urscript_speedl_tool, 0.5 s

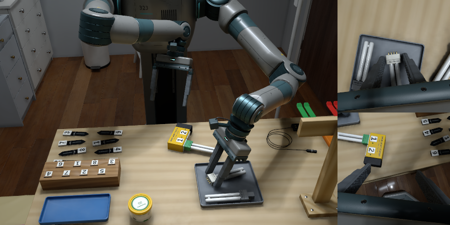R -20 728 1044, -17 86 -48, -95 -1 32, 118. L 121 813 735, -34 93 -12, -36 -1 93, 47. Camera 837, -2 60 80, 100 3 0

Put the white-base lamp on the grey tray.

speedl(in_tool([0.000, 0.000, 0.000, 0.00, 0.00, 0.00]), a=5) # right
rq_move(21) # right
speedl(in_tool([-0.013, 0.024, -0.153, 0.00, 0.00, 0.00]), a=5) # left
rq_move(92) # left
